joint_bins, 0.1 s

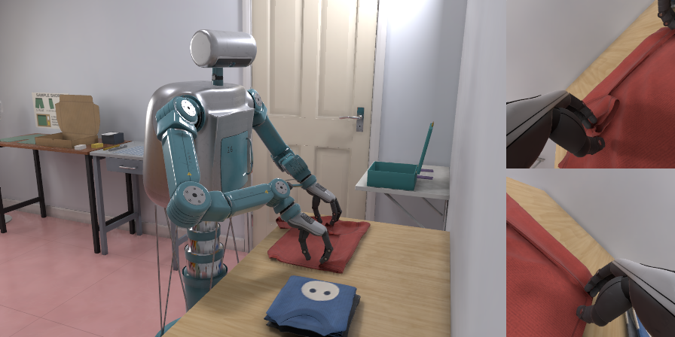R joints 42 41 -67 115 8 -73 71, 477 -161 30, 9 0 -100, 100 0 9, 28, tips 15 25 124, 21 68 125, 4 69 126. L joints 27 35 -57 123 -3 -82 63, 428 136 33, 10 0 -100, -100 0 -10, 28, tips 15 -25 125, 21 -68 125, 4 -68 125. Torso joints 290. Base. Camera 799 -1299 580, -40 88 -24, 91 42 0

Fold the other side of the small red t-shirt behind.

128 129 129 132 129 125 128 79 128 128 128 128 128 128 128 128 128 128 128 129 131 129 125 127 78 128 128 128 128 128 128 128 128 128 128 128 128 128
